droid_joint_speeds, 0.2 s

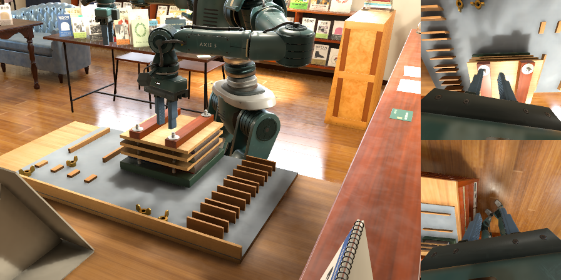R joints 80 65 -66 118 93 -105 -97, 389 -284 264, 0 0 -100, -51 -86 0, 42. L joints 71 78 -72 114 86 -91 59, 386 373 186, 0 0 -100, 41 -91 0, 32. Torso joints 487. Base. Camera 705 1350 603, -37 -83 -42, -91 40 2

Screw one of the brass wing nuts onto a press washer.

[0.00, 0.00, 0.00, 0.00, 0.00, 0.00, 0.00, 0.62, -0.23, 0.02, -0.05, -0.79, -0.10, 0.33, -0.49, 0.71, 0.000, 0.000, 0.000, 0.00]
